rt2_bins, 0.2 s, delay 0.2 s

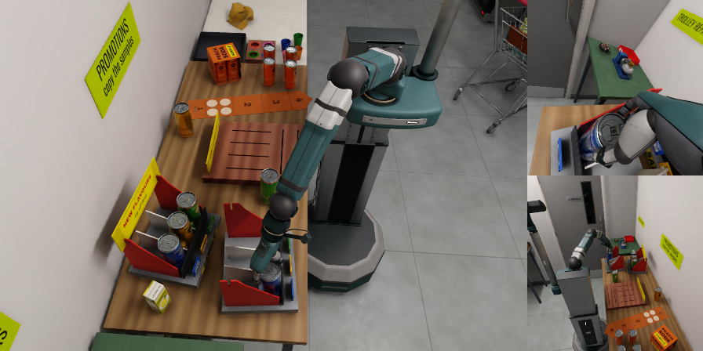R 643 -337 1067, -1 18 -98, 72 -68 -13, 42, tips 18 7 125, 15 85 125, 6 45 63. Base. Camera 1112 -313 2110, -62 -5 -78, -7 100 -1

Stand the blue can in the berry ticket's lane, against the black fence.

0 128 128 128 124 131 136 182 127 128 128 128 128 128 128 128 128 128 128 128
